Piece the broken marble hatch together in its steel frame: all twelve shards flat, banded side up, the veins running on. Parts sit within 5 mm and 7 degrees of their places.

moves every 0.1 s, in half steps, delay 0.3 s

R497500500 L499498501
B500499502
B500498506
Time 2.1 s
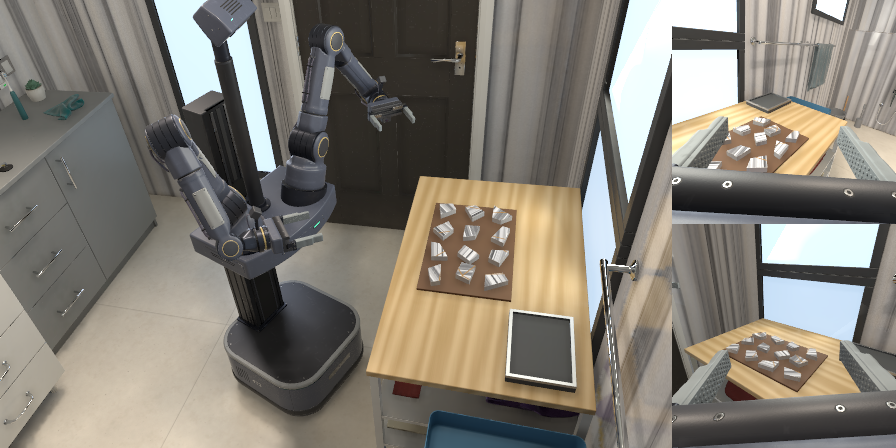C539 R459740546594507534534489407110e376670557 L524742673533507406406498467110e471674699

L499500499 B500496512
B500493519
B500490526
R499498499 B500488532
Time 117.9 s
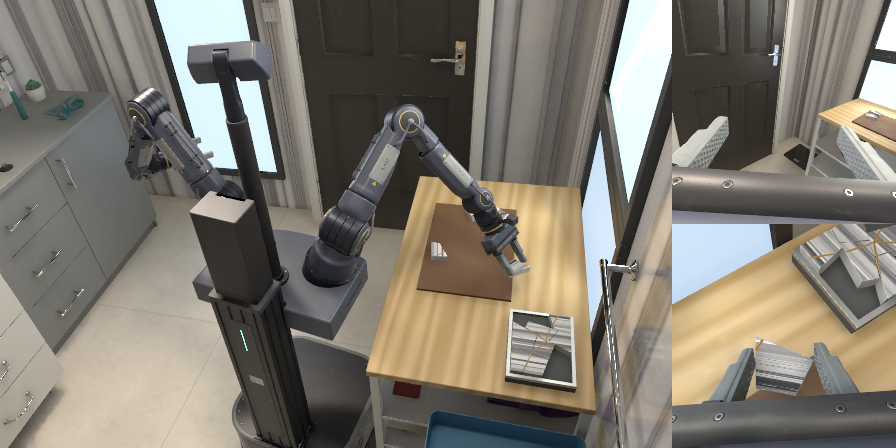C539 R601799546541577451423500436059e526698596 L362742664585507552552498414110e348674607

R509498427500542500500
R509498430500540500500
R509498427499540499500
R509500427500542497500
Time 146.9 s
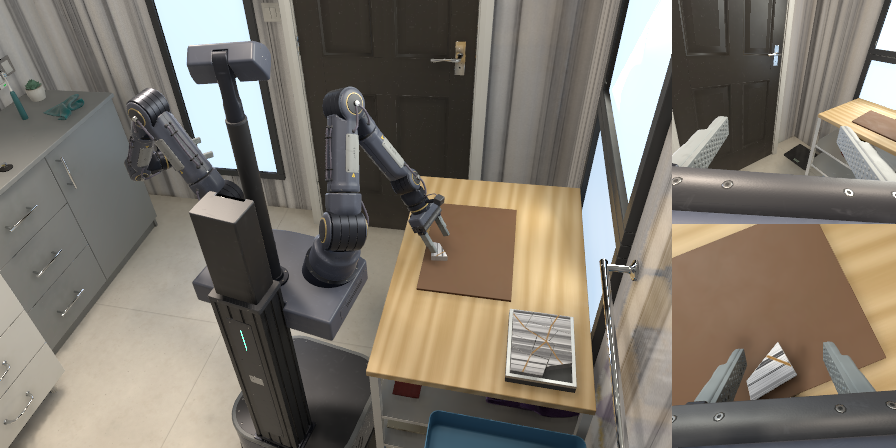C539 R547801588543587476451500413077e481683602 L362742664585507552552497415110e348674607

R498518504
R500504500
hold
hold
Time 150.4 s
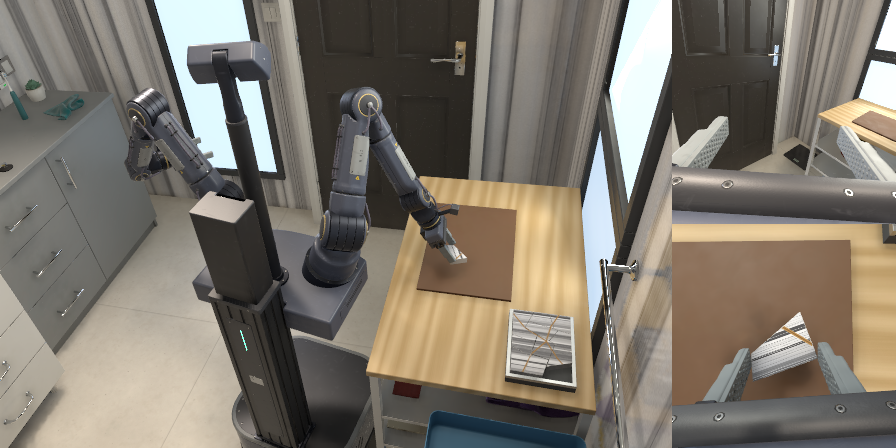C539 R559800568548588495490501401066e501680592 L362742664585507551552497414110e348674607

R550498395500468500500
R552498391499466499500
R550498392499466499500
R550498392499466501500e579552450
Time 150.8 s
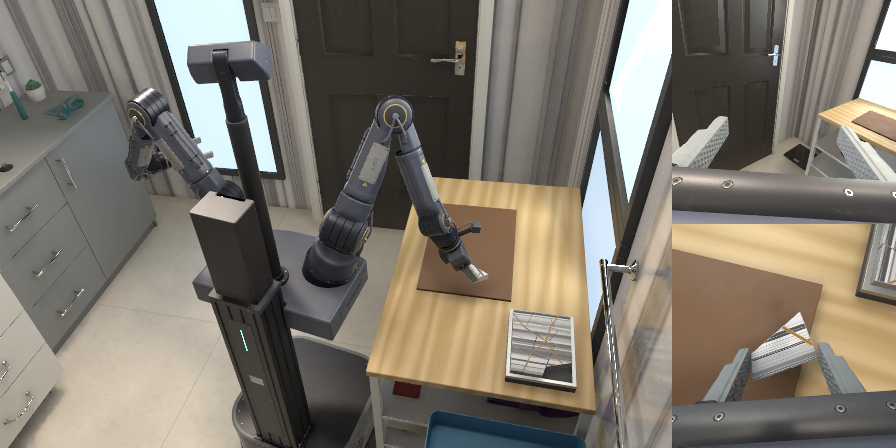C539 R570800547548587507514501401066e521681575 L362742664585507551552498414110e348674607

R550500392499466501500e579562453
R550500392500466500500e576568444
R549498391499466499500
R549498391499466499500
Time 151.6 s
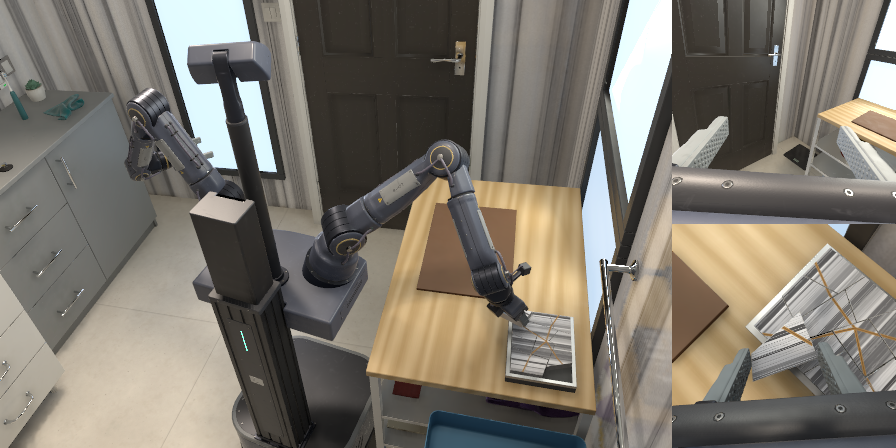C539 R591800503539588528559500419066e549705548 L362742664585507551552498414110e348674607

R550498395499468499500
R546502407499472499500
R541506420500474497500
R530510441500480497500
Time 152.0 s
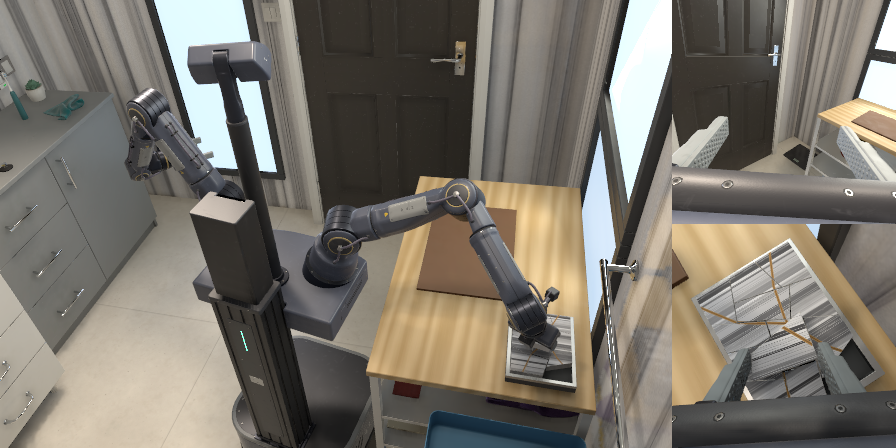C539 R601800481530588537577501436066e554722527 L362742664585507551552498414110e348674607

R520516460500488497500
R514514479500494497500
hold
R503498500499500499500
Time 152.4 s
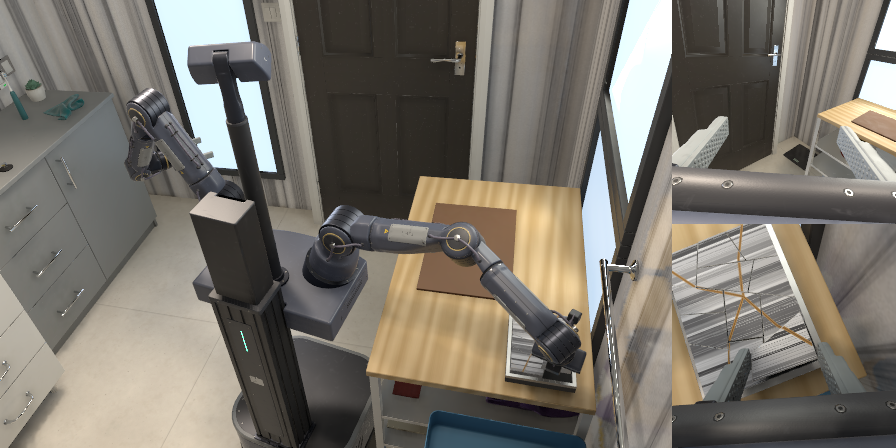C539 R607803468524588542585501448066e550737508 L362742664585507551552498414110e348674607

hold
hold
R499502501
R498510504
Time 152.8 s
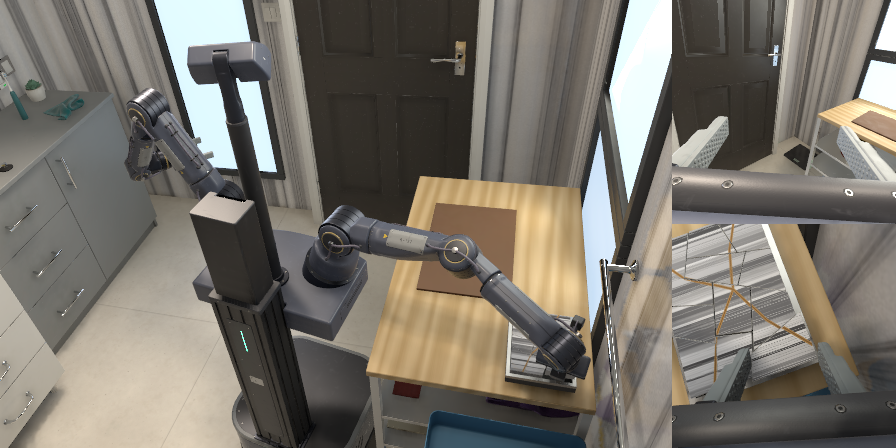C539 R608804467525588542586500449066e549739506 L362742664585507552552498415110e348674607

R497516506
R497516506
R498514504
R497512503
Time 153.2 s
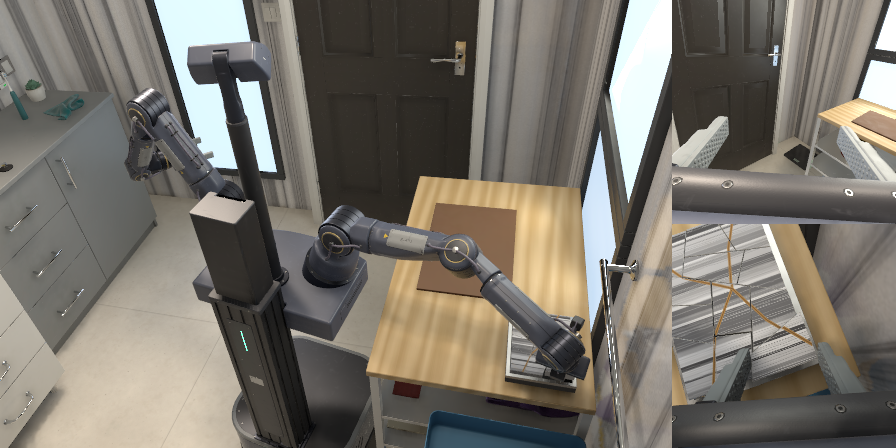C539 R607806468525588542586500449066e549740507 L362742664585507552552498415110e348674607

R499508501
hold
hold
hold
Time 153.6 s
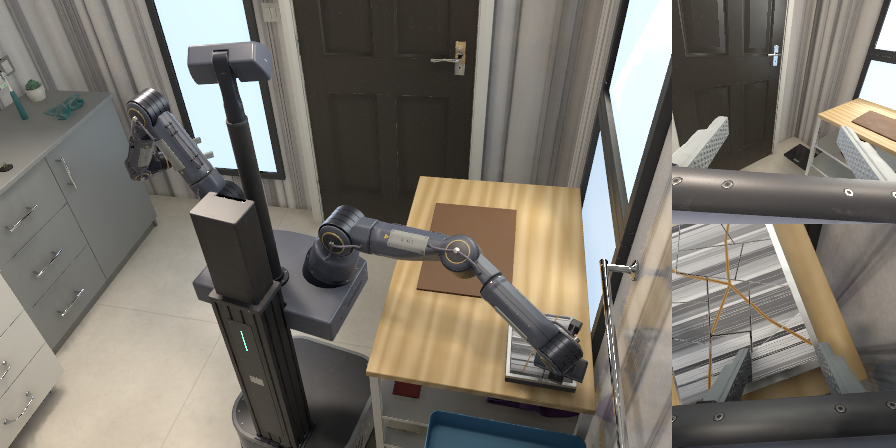C539 R607809468525588542586500449066e550741507 L362742664585507552552498415110e348674607

hold
hold
R497496503
R496496504
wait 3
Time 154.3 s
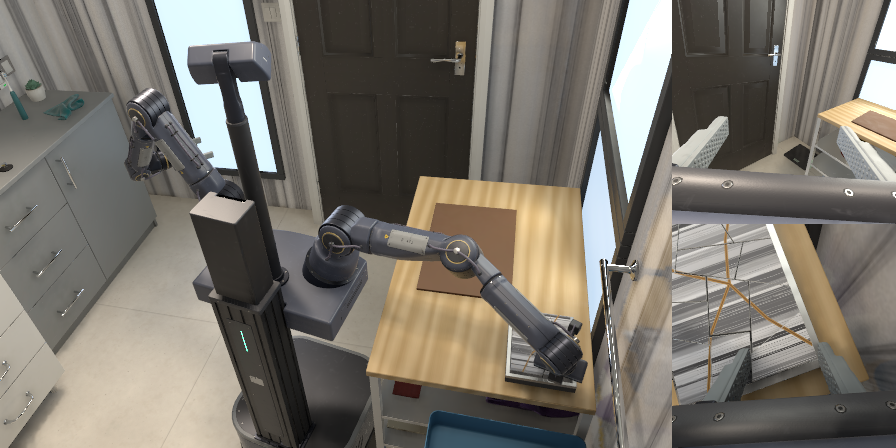C539 R607809468525588541586500448066e550740508 L362742664585507552552498415110e348674607

R499498501500500500510
R499498501500500500506
hold
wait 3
R497490500
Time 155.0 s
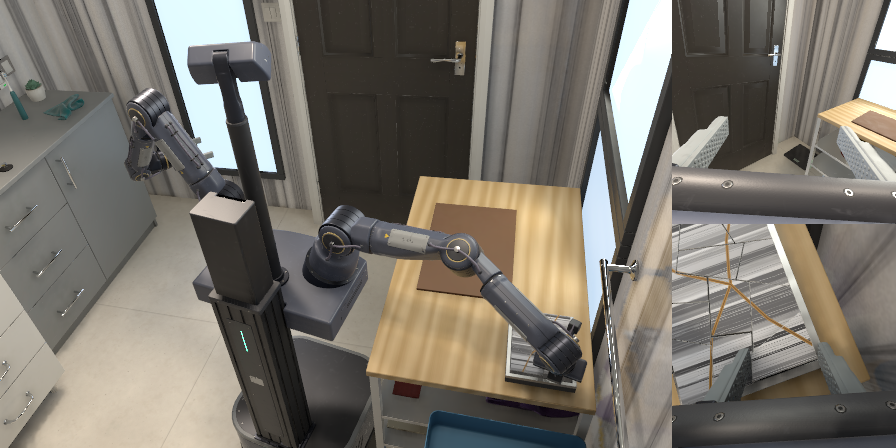C539 R607809469525588541586500448072e550740508 L362742664585507552552498415110e348674607

R497472500
R485448508500500500538
R468430521
R446424536
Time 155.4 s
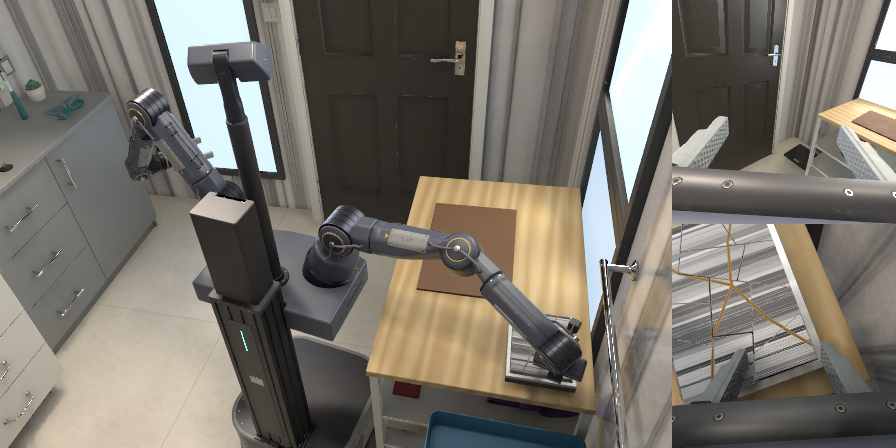C539 R607807468525588541586500449072e550739508 L362742664585507552552498415110e348674607

R425430549
R411440557500500500500
R404450561e486410577
R405456559e480420567
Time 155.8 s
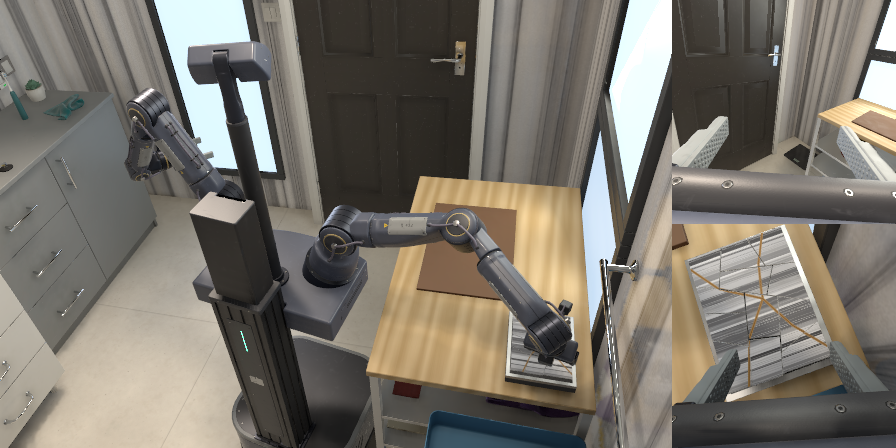C539 R597793475525588541586500448105e552722520 L362742664585507552552498415110e348674607

R412460555e473428557
R428468546
R445476534
R466486520
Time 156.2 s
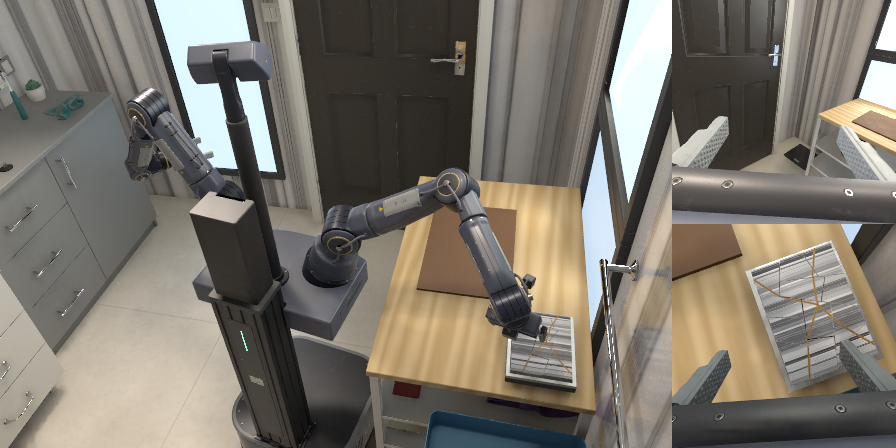C539 R577783488526587541585499448110e548705534 L362742664585507552552498415110e348674607

hold
hold
R500500500
hold
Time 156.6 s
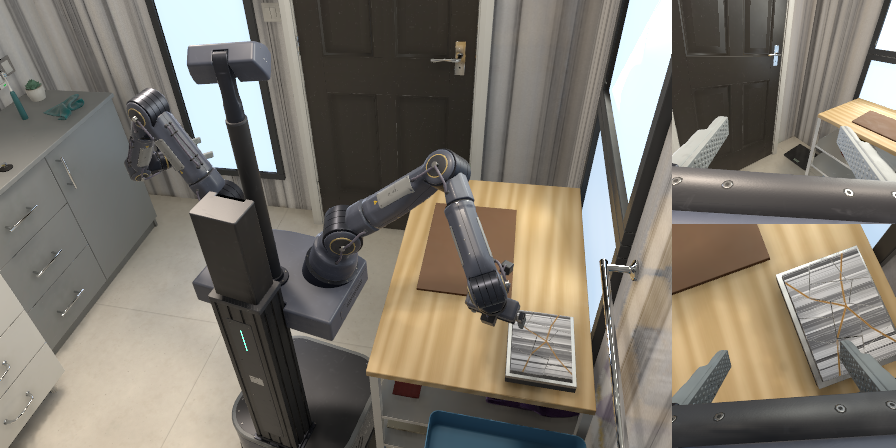C539 R571780491525588541586500448110e544698538 L362742664585507552552498415110e348674607

hold
hold
hold
hold
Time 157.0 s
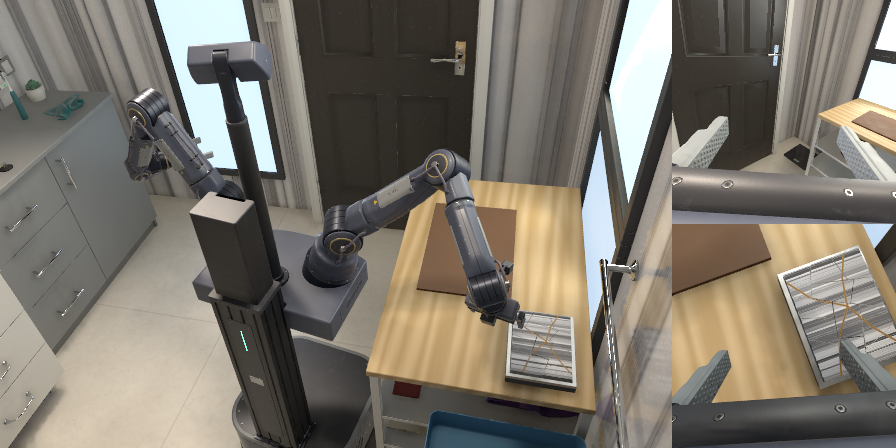C539 R571780492525588541586500448110e544698538 L362742664585507552552498415110e348674607

hold
hold
hold
hold
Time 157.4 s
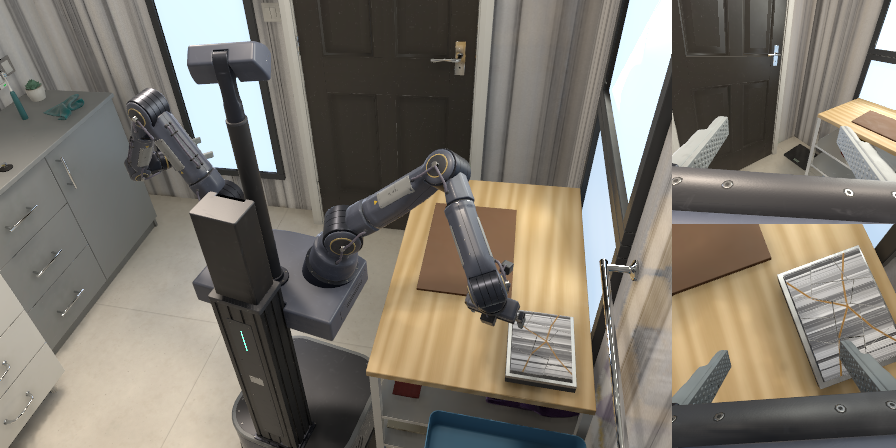C539 R571780491525588541586500448110e544698538 L362742664585507552552498415110e348674607

done
